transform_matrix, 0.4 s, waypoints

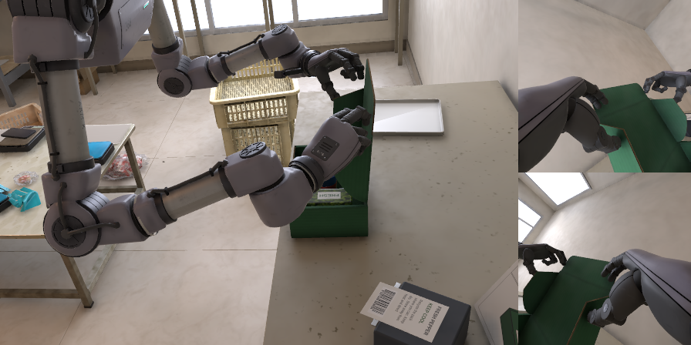R 474 -135 1030, 49 73 -48, 45 27 85, 67, tips 16 4 124, 24 87 125, 5 86 125, -11 40 66, -27 38 60. L 482 92 1030, 44 -75 -49, -43 30 -85, 65, tips 16 -7 124, 24 -87 125, 5 -88 126, -11 -40 67, -27 -38 60. Base. Camera 428 -961 1512, -14 83 -54, 99 8 -13
right matrix: -0.750 0.448 0.488 0.474 0.633 0.267 0.727 -0.135 0.195 0.853 -0.483 1.030; gripper: 0.067; thumb: 0.016 0.004 0.124; index: 0.024 0.087 0.125; middle: 0.005 0.086 0.125; ring: -0.011 0.040 0.066; little: -0.027 0.038 0.060
left matrix: -0.788 -0.429 0.442 0.482 -0.585 0.297 -0.755 0.092 0.192 -0.853 -0.485 1.030; gripper: 0.065; thumb: 0.016 -0.007 0.124; index: 0.024 -0.087 0.125; middle: 0.005 -0.088 0.126; ring: -0.011 -0.040 0.067; little: -0.027 -0.038 0.060
base: 0.000 0.000 0.000

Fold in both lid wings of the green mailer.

right matrix: -0.721 0.472 0.508 0.478 0.537 -0.083 0.840 -0.150 0.439 0.878 -0.193 1.030; gripper: 0.064; thumb: 0.017 0.007 0.124; index: 0.024 0.086 0.125
left matrix: -0.755 -0.469 0.459 0.487 -0.493 -0.056 -0.868 0.106 0.433 -0.881 -0.190 1.030; gripper: 0.064; thumb: 0.017 -0.009 0.124; middle: 0.005 -0.087 0.125; ring: -0.011 -0.040 0.066; little: -0.027 -0.038 0.059
